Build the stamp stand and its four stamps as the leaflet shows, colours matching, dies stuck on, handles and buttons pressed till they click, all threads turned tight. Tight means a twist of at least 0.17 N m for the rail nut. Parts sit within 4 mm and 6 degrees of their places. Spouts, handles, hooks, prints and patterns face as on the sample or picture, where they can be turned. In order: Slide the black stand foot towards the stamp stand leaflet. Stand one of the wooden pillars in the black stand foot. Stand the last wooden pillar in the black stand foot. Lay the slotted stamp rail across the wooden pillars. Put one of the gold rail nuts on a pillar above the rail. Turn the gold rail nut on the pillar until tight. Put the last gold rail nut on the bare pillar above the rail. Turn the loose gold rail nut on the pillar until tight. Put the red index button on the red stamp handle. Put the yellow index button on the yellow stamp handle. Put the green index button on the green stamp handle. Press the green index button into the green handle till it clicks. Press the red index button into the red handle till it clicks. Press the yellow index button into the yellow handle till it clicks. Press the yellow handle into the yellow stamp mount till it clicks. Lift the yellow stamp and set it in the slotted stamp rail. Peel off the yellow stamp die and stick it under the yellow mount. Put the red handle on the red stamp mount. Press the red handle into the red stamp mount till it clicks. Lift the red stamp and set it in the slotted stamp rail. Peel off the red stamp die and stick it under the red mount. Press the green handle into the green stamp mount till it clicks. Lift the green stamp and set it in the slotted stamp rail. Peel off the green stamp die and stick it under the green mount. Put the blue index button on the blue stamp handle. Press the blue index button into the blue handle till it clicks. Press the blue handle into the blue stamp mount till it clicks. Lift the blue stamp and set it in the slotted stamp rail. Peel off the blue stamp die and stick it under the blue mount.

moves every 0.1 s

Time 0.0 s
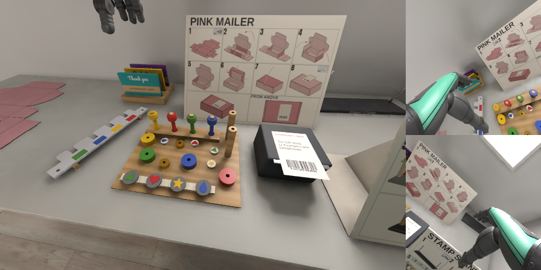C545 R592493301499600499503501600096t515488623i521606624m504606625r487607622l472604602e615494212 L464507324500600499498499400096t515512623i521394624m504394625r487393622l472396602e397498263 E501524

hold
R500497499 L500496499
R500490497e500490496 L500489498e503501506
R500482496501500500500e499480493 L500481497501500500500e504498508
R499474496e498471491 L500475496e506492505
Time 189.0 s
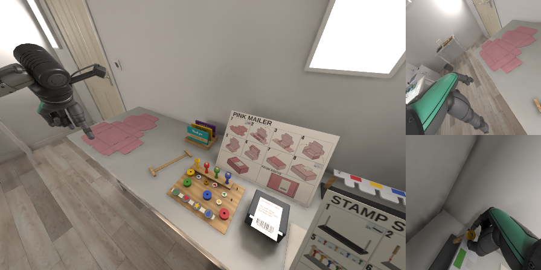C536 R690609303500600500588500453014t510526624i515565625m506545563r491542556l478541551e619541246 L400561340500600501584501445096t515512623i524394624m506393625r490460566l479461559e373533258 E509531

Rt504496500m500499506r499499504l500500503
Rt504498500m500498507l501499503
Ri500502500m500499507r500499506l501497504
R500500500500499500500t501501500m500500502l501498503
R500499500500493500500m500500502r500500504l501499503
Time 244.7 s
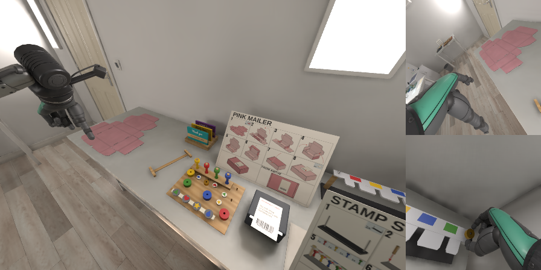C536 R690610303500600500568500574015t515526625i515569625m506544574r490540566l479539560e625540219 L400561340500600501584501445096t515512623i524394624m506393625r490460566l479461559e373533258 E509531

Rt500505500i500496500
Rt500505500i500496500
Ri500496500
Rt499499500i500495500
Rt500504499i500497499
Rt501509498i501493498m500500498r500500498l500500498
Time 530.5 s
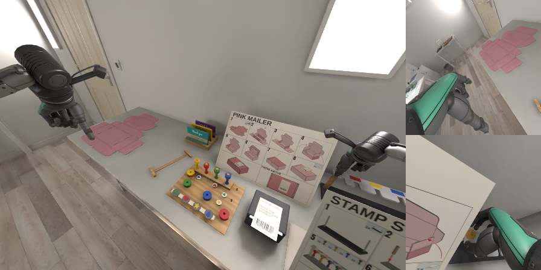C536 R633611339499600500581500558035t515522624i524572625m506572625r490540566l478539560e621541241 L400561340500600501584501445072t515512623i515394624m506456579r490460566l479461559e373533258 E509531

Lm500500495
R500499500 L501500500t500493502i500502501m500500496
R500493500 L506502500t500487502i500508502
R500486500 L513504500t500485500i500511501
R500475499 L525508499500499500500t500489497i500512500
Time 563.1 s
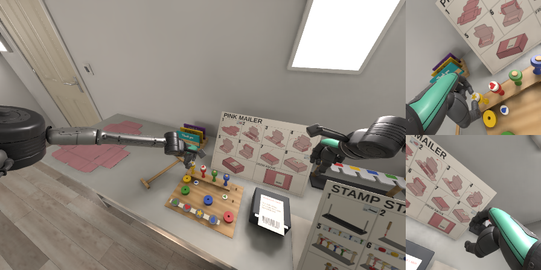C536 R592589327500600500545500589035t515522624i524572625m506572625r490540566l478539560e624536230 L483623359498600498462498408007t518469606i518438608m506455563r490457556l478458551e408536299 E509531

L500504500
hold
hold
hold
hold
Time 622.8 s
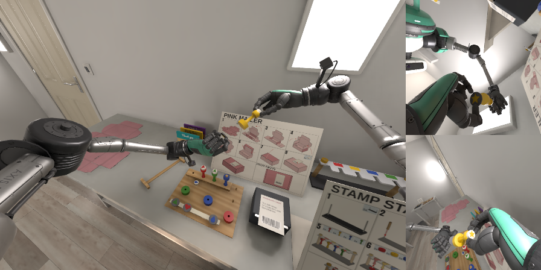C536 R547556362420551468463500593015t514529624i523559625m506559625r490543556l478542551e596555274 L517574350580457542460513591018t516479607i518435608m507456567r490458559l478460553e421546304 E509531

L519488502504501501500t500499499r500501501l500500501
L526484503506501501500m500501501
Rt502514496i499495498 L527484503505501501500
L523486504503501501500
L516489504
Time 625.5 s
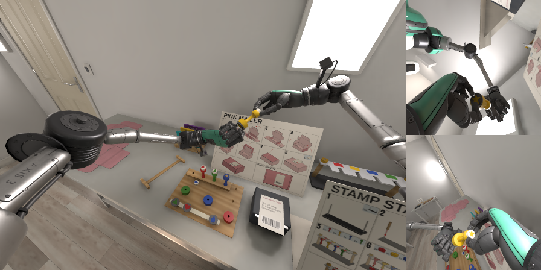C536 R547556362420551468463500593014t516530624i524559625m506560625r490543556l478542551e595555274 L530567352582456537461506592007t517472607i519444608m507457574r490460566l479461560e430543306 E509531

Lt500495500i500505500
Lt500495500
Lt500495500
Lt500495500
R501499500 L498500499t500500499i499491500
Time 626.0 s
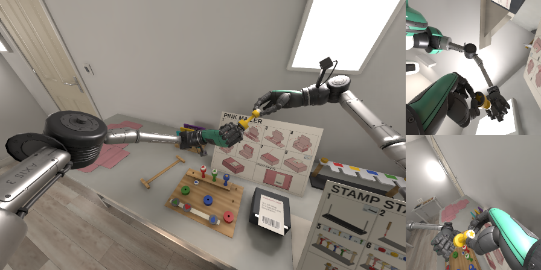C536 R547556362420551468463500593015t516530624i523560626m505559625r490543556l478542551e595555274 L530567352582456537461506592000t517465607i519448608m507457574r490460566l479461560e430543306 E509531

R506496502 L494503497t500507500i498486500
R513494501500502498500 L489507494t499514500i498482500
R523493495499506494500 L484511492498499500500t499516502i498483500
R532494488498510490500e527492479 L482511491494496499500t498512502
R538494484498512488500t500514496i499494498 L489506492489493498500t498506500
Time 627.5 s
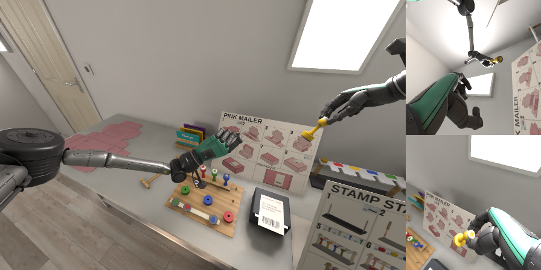C536 R598556345452588500524513596015t514530624i524559625m505560625r490543556l478542551e620544243 L521572348556486582437556553028t516483606i516423608m507457574r490460566l479461560e409548298 E509531

R532520487498513486500 L499500498485490497500
R531522488498513487500 L499500498484490497500
R531524488498513487500 L499499498484491497500
R531525489497513486500 L499498498485491497500e499501499
R531524489497513486500t502515496 L499499499485491497500
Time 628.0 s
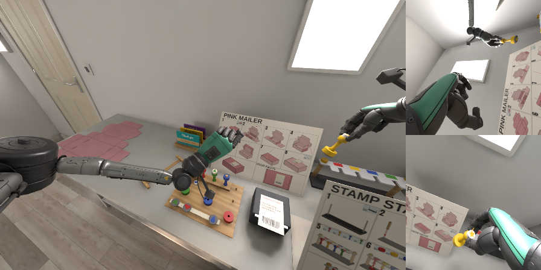C536 R616568339476597505549507587015t514530624i524559625m506560625r490543556l478542551e623542232 L520573347541508591433571524028t516483606i516423608m507457574r490460566l479461560e406551297 E509531

R530524489498513487500t502516495m500489494 L500499499484490498500
R531525488498513487500t501514496m500490495 L499500499484490498500
R531527488498512488500 L499498498485490497500
R531528488498510490500 L499499499485490497500
R530529487499507492500 L500499499484491497500e508496505
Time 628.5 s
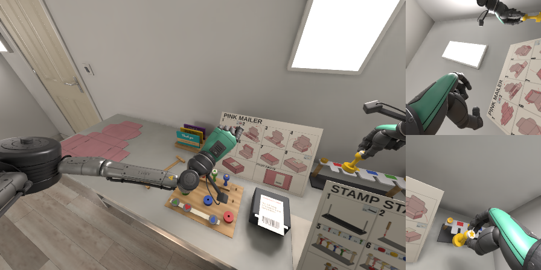C536 R633582333498600504567498574014t514530624i524559625m506560625r490543556l478542551e624543227 L519573347526533591435576491028t516483606i516423608m507457574r490460566l479461560e408552297 E509531

R529528487499505495500 L500499499485491497500
R527527488499503497500 L499498499487492498500
R523524489 L499500499489493499500
R516517492 L500499500492496499500
R510510495 L500500500496498499500
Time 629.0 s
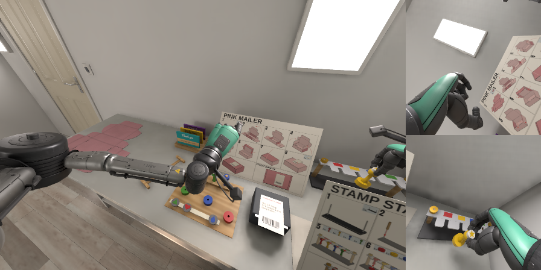C536 R646596327504600503570495571014t514530624i524559625m506560625r490543556l478542551e624543222 L519574346516552584440573467028t516483606i516423608m507457574r490460566l479461560e412550299 E509531

R504504498
L499500500499499500500
hold
L500499500500500500500
hold
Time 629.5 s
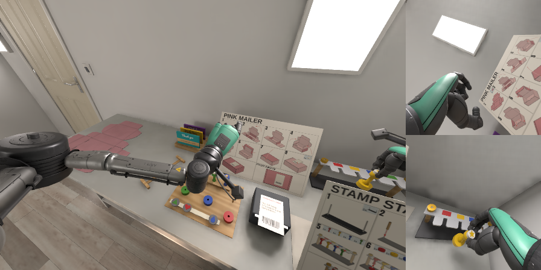C536 R648597326504600503570495571014t514530624i524559625m506560625r490543556l478542551e625543221 L519574346515553584441573465028t516483606i516423608m507457574r490460566l479461560e412550300 E509531

hold
hold
Rt502514496
hold
R499499500
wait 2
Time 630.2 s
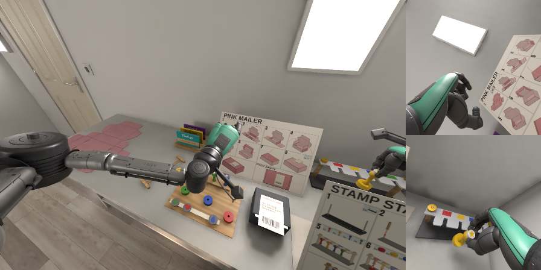C536 R647597326504600503570495571015t514530624i524559625m506560625r490543556l478542551e625543221 L519574346515553584441573465028t516483606i516423608m507457574r490460566l479461560e412550300 E509531

R500505501
R501511501
R501521501
R502527503
R504524508
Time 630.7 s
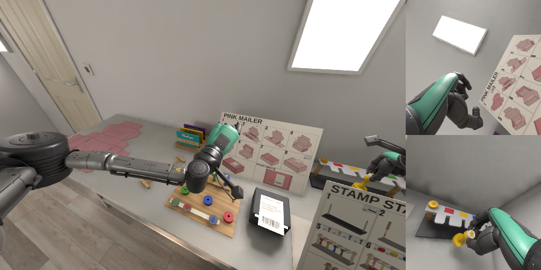C536 R648604327504600503570495571015t514530624i524559625m506560625r490543556l478542551e624545223 L519574346515553584441573465028t516483606i516423608m507457574r490460566l479461560e412550300 E509531

R507515514
R508506518500500500500
R508501520
R507500518t502514496
R505501514
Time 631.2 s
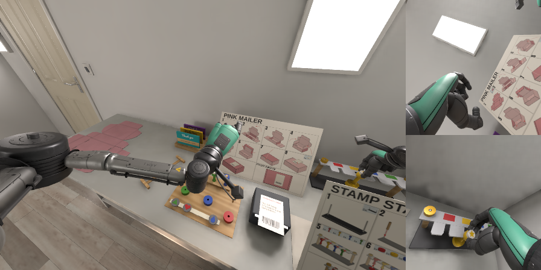C536 R652609336503600503570496571015t515530624i524559625m506560625r490543556l478542551e622550232 L519574346515553584441573465028t516483606i516423608m507457574r490460566l479461560e412550300 E509531

R503502508
R502503503
R501503500t502515495
Rt502517495i498493498m500488494
Rt502519494i498492498
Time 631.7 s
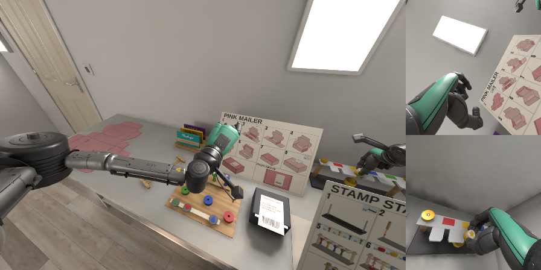C536 R653609338504600503570495571014t515530624i524559625m506559625r490543556l478542551e622551235 L519574346515553584441573465028t516483606i516423608m507457574r490460566l479461560e412550300 E509531

Rt502520493i498491497m500487493
hold
hold
hold
R499502500t501511497i499496499m499494497
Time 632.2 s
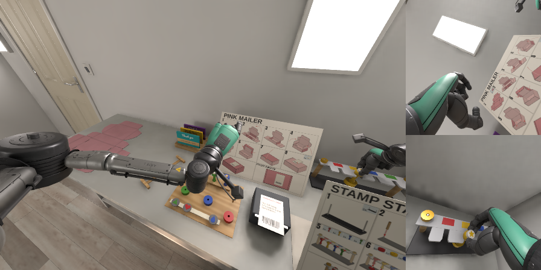C536 R653609338504600503570495571015t515529624i523559625m507559625r490543556l478542551e622551235 L519574346515553584441573465028t516483606i516423608m507457574r490460566l479461560e412550300 E509531

R499501500t500501500i500500501m499500500
R500500500t500499500i500501500m500501500
Rt500498500i500501500m501502500
Rt501498500i500502499m501503500
Rt501498500i500503500m500503500
Rt500495500i500509500m500507500r500498504l500499503
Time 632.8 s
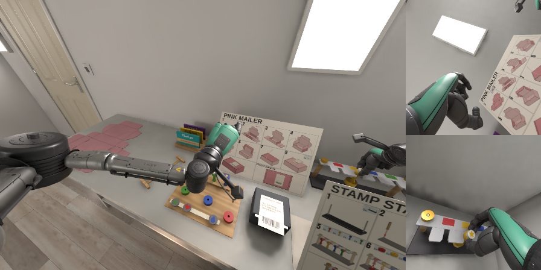C536 R653609338504600503570495571021t515526624i524562625m507563625r490543556l478542551e621551235 L519574346515553584441573465028t516483606i516423608m507457574r490460566l479461560e412550300 E509531

Rt500495500m499506500r500499503
Rt500498500i500505500r500498507l501498506
Rt500502500r500499505
R499499500m500501500r500500504l500500503 L499500500
R499494500r500500502l500500502 L495502499498499500500
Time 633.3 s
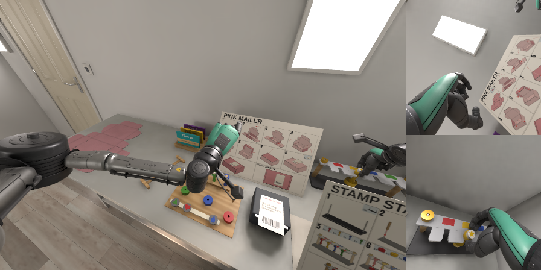C536 R652609338504600503570495571030t515524624i524569626m506569625r490541563l478540557e621551235 L519574346515553584441573465028t516483606i516423608m507457574r490460566l479461560e412550300 E509531

R499486500r500500502e502493499 L490504498496498500500
R497475499 L481508497491497500500e485495494
R492468499t500498500i500502500m500502500l501500501 L472512495487497500500e478493489
R479472498r500499501 L465514495485496500500e473492485
R465482497 L462516494483495500500e471493482
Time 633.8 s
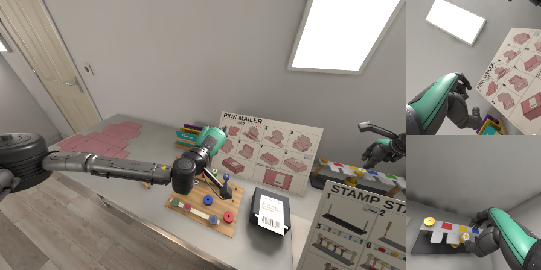C536 R648597338504600503570495571032t515523624i524571626m507571625r490541566l479539559e623547233 L507579344511566574443565450028t516483606i516423608m507457574r490460566l479461560e403548295 E509532

R454491497 L461517494482494500500e471493480
R448496497 L462517495482494500500e472491479
R446501497 L462517495483495500500
R446501497499500501500 L461517495483495500500
R445501497499499501500 L461517495482494501500
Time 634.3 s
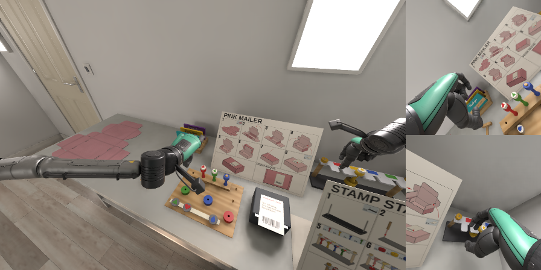C536 R622595336504600503570495571033t515523624i524571626m507571625r490540566l479539559e623547233 L487589340505586550449546427028t516483606i516423608m507457574r490460566l479461560e388544283 E509531

R445501497 L461517495482494501500
R446502499499497501500 L461518495482495500500
R447502501499495501500 L461518495482495500500
R447502503499492500500e492506521 L462518496482495500500
R446503504499490500500 L463517496483495500500
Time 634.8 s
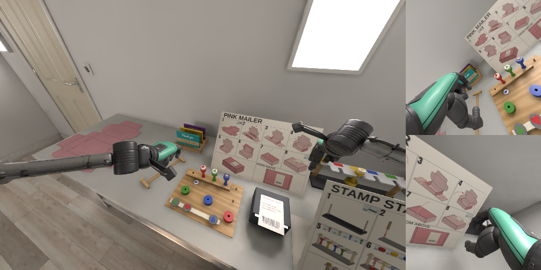C536 R594596336503600502565496576033t515523624i524571626m507571625r490540566l479539559e620551241 L466599336501598521457519412028t516483606i516423608m507457574r490460566l479461560e378542270 E509531

R446503506499488501500 L466516496485495500500
R447504508499487501500 L472513496487496500500
R448505510499485500500 L481509497491498500500
R448505511499483500500e484507525 L489505499495499501500
R448505511499483501500e484504524 L495503499497499501500
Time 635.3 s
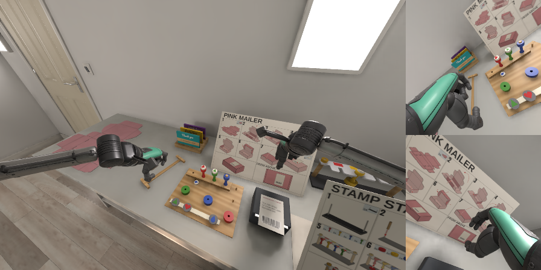C536 R566598341503600501544498590033t515523624i524571626m507571625r490540566l479539559e612556254 L454605334500600501462501407028t516483606i516423608m507457574r490460566l479461560e375541263 E509531

R447505510500483501500 L498501500
R447505510500483501500
R447505511499483501500 L500499500
R448505511499483500500
R447505511499483500500
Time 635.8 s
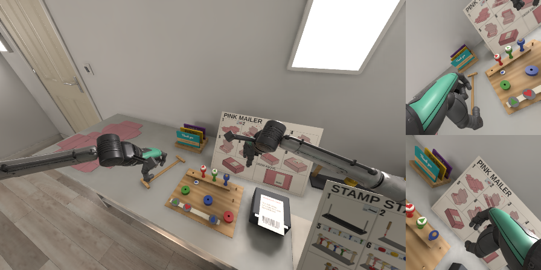C536 R538601346502600500514500599033t515523624i524571626m507571625r490540566l479539559e600560267 L453605334500600500463500407028t516483606i516423608m507457574r490460566l479461560e375541263 E509531

R448505510499483501500e473503522
R448505510500483501500e472501521
R448505511500483501500e469501520
R448505511499483501500e466502519
R451507510500485501500e467502517
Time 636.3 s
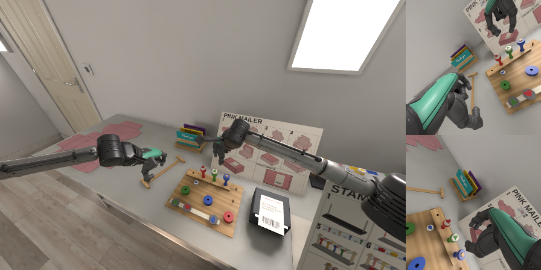C536 R510604352501600498483502599033t515523624i524571626m507571625r490540566l479539559e584561279 L453605334500600500463500407028t516483606i516423608m507457574r490460566l479461560e375541263 E509531

R457512508500487501500
R471519506500491500500
R486523503500495500500
R496521501
R500515500
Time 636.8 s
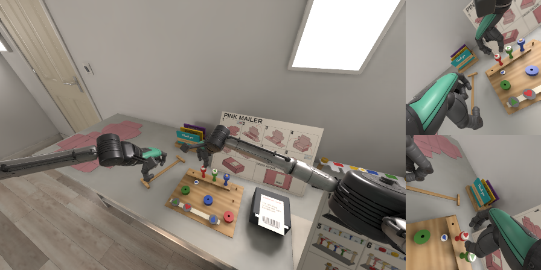C536 R497613355502600497469503595033t515523624i524571626m507571625r490540566l479539559e574564282 L453605334500600500463500407028t516483606i516423608m507457574r490460566l479461560e375541263 E509531

R501507500
hold
R500500500
hold
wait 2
Re503489503
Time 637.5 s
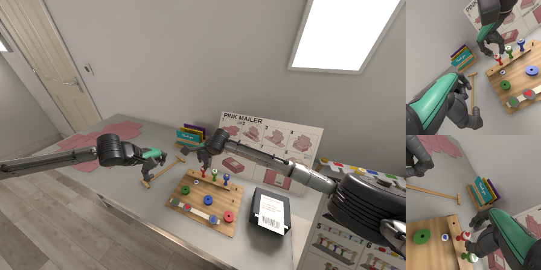C536 R497615355501600498469502595033t515523624i524571626m507571625r490540566l479539559e573565282 L453605334500600500463500407028t516483606i516423608m507457574r490460566l479461560e375541263 E509531

Re504479506
R500499500e504475507
R499500499e503476506
Re501483505
R500499500
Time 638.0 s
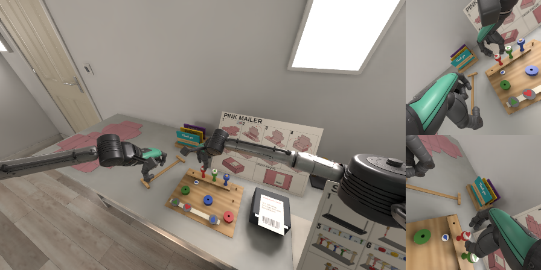C536 R497615355502600498470502595033t515523624i524571626m507571625r490540566l479539559e575555285 L453605334500600500463500407028t516483606i516423608m507457574r490460566l479461560e375541263 E509531

hold
hold
hold
R500504500500499501500
R500508500501499501500
R501511500
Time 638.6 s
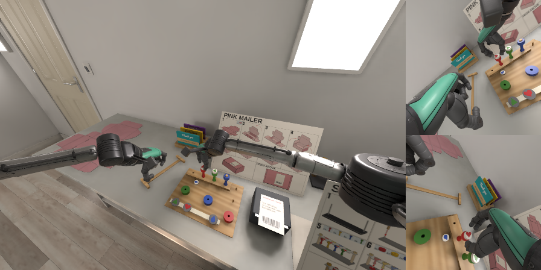C536 R497617355501600499469502595033t515523624i524571626m507571625r490540566l479539559e575555285 L453605334500600500463500407028t516483606i516423608m507457574r490460566l479461560e375541263 E509531

R500511500
R500510500
R500507500
R500504500
R500501500
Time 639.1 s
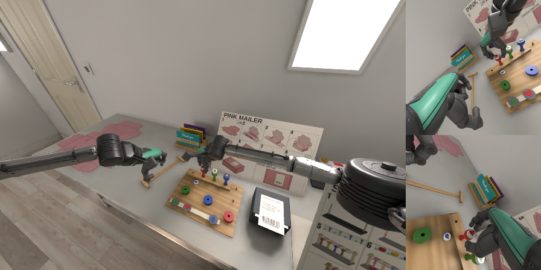C536 R497621355501600499469501595033t515523624i524571626m507571625r490540566l479539559e574557284 L453605334500600500463500407028t516483606i516423608m507457574r490460566l479461560e375541263 E509531

hold
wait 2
Rt500502500i500496500m500497500
Rt500504500i500494500m500495500
Ri500494500m500495500
Rt500504501i500494500m500495500
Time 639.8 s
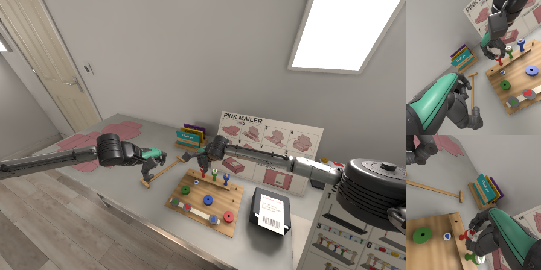C536 R497621355501600499469501595024t515526624i524565626m507566625r490540566l479539559e574557284 L453605334500600500463500407028t516483606i516423608m507457574r490460566l479461560e375541263 E509531

Ri500494500m500495500
Rt500504500i500494500m500495500
Rt500506500i500493500m500495500
Rt500501499i500499499m500495500
Rt500506498i499496498m500498499
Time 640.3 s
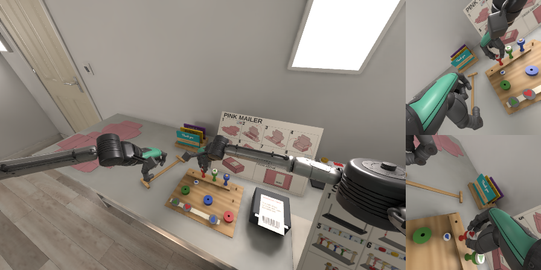C536 R497621355501600499469501595018t515527625i524560626m507560626r490540566l479539559e574557284 L453605334500600500463500407028t516483606i516423608m507457574r490460566l479461560e375541263 E509531

Rt501515495i498492497m499495497r500501498l500500498
Rt502519495i499491498m499494497r500500497
Rt502517496m499493497r500500497l501500497
Ri498491497r500500497
Rm500492496r500500497l501501498
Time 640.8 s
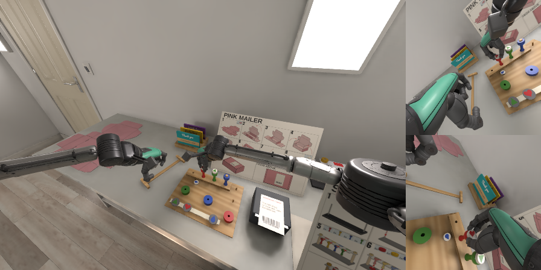C536 R497621355501600499469501595014t515530625i524559626m506561626r490540562l479540556e574557284 L453605334500600500463500407028t516483606i516423608m507457574r490460566l479461560e375541263 E509531

Rt502515495r500500497l500500498
hold
Rr500501497l500500498
R500499500
R500495500r500501497l500501498
R501488499
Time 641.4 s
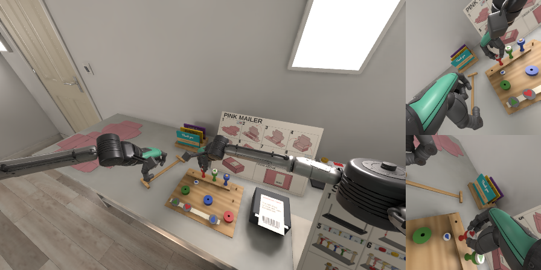C536 R497621355501600499469501595015t515530624i524559626m506561625r490541558l479540553e575557284 L453605334500600500463500407028t516483606i516423608m507457574r490460566l479461560e375541263 E509531

R502478496
R504472491r499501499l500501499e512485499
R510474480e521485495
R517480469r500502499e530489489
R521487460500500499500e534494484
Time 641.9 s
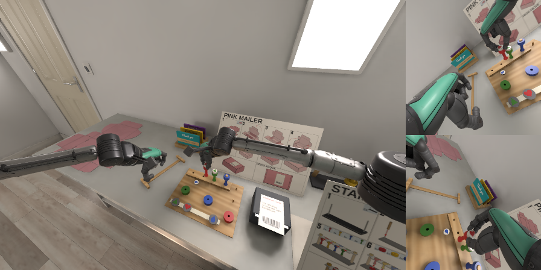C536 R501609347501600499469501595014t515531624i524559626m506561625r490542556l478542551e584551282 L453605334500600500463500407028t516483606i516423608m507457574r490460566l479461560e375541263 E509531

R523490456t502517494i498490496m500491495e535495481
R523492454t502520494i498489496m500490495e535495478
R523492455t502521493i498489496m500489495
R523492455
R523493457
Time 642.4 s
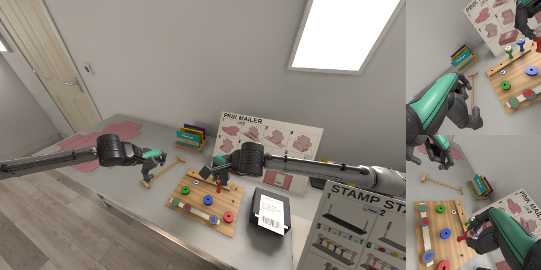C536 R513605325501600500469500595013t515531624i524558626m507561625r490543556l478542551e601549270 L453605334500600500463500407028t516483606i516423608m507457574r490460566l479461560e375541263 E509531

R520493462
R516494469
R510496479499499499500
R506498487e506495493
R503499494t503517495i498490497m499490496
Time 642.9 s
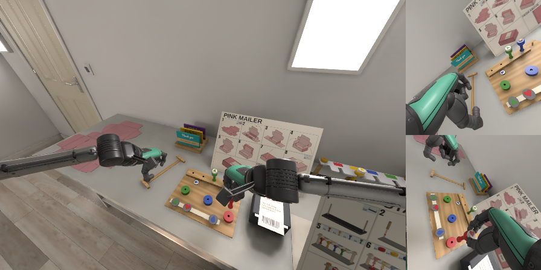C536 R520602310502600500468501595013t514531624i524558626m507561625r490543556l478542551e610548261 L453605334500600500463500407028t516483606i516423608m507457574r490460566l479461560e375541263 E509531

Rt502514496i498492497m499492496
hold
hold
hold
R499504500501500500500
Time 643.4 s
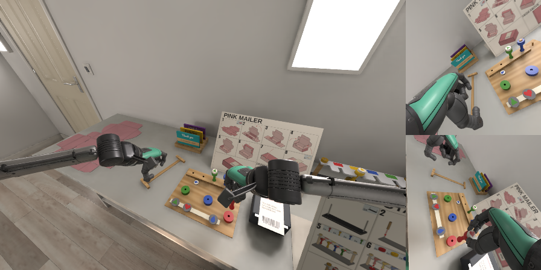C536 R521602310502600499468501595014t515530624i524558625m506560625r490543556l478542551e610547261 L453605334500600500463500407028t516483606i516423608m507457574r490460566l479461560e375541263 E509531

R499509499502501499500
R499518499504501499500
R499524498506500498500
R499526498506500498500
R498523498505501499500
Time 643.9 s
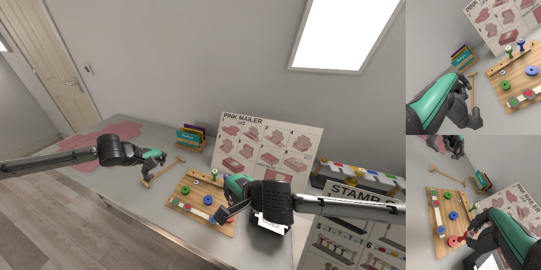C536 R520611310505600507469495595014t515530624i524558625m506560625r490543556l478542551e609553261 L453605334500600500463500407028t516483606i516423608m507457574r490460566l479461560e375541263 E509531

R498517499504501499500
R499510499
R500504500
R500501500501500500500
Re500497501
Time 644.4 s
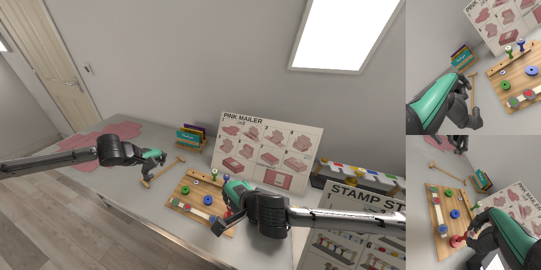C536 R520616310506599511469492595014t515530624i524558625m506560625r490543556l478542551e608556261 L453605334500600500463500407028t516483606i516423608m507457574r490460566l479461560e375541263 E509531

hold
hold
hold
hold
R501502501499500500500
R501505502498499500500
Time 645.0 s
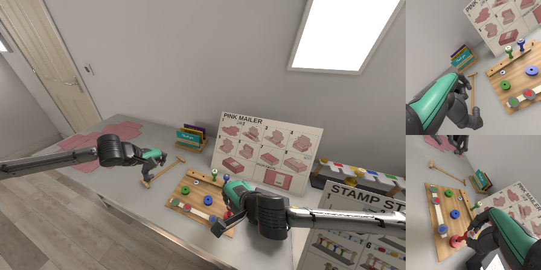C536 R520617310506599511469492595014t515530624i524558625m506560625r490543556l478542551e608556261 L453606334500600500463500407028t516483606i516423608m507457574r490460566l479461560e375541263 E509531

R501506502498499500500
R501506502
R501506501
R501508501t502516495
R501510500t503518494i498491496m500491496
